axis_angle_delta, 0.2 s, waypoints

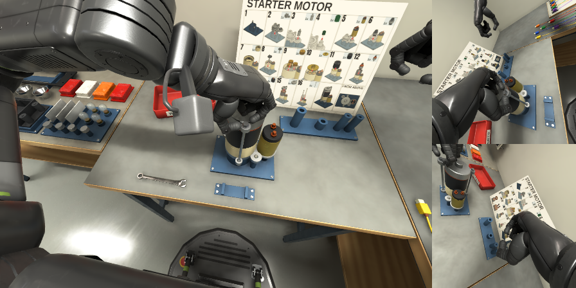R 460 -280 1062, 0 0 -100, 66 75 0, 8, tips 17 30 106, 18 64 108, 6 43 74, -10 41 66, -21 39 60. L 346 3 1018, 7 -10 -99, -53 84 -12, 8, tips 18 -31 106, 18 -63 108, 6 -44 72, -10 -41 63, -21 -38 57. Base. Camera 138 13 1267, 53 12 -84, 17 -98 -3

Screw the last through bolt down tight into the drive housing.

right position: 0.0 0.0 0.0; rotation: -0.01 -0.28 -0.96 0.4; gripper: 0.9; thumb: 0.0 0.0 0.0; index: 0.0 0.0 0.0; middle: 0.0 0.0 0.0; ring: 0.0 0.0 0.0; little: 0.0 0.0 -0.2
left position: 0.2 0.0 0.2; rotation: -0.07 0.02 1.00 4.7; gripper: 0.8; thumb: 0.0 0.0 0.0; index: 0.0 0.0 0.0; middle: 0.0 0.0 0.2; ring: 0.0 0.0 0.3; little: 0.0 0.0 0.3
base: 0.0 0.0 0.0
